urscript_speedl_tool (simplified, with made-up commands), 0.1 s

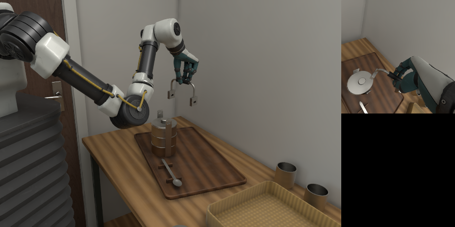R 56 281 1061, 1 100 1, 69 -1 73, 10, tips 15 33 124, 24 58 126, 6 59 125, -10 42 56, -22 42 51. Base. Camera 1434, 1 37 93, 100 -2 0

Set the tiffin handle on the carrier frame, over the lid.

speedl(in_tool([0.133, -0.045, 0.042, 0.00, 0.01, 0.69]), a=5)
rq_move(255)
set_thumb([0.000, 0.000, 0.000])
set_index([0.000, 0.000, 0.000])
set_middle([0.000, 0.000, 0.000])
set_ring([0.000, 0.000, 0.000])
set_little([0.000, 0.000, 0.000])
set_base([0.000, 0.000, 0.00])
